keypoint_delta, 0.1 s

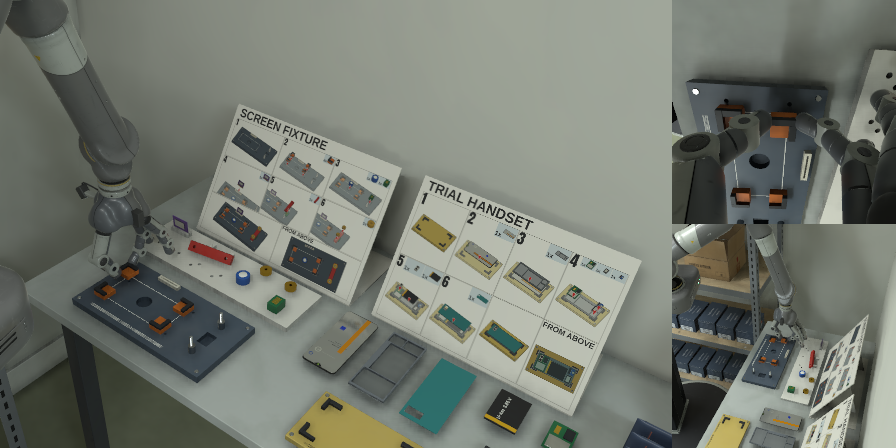R -358 913 1107, 0 100 0, 55 0 83, 23, tips 0 -25 175, 30 95 176, 0 22 177, -30 95 176. Base. Camera 964, 5 58 82, 100 -8 0

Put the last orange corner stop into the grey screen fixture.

R495501501517501510501500486t500514495i500500500m500479492r500500500 B500500500
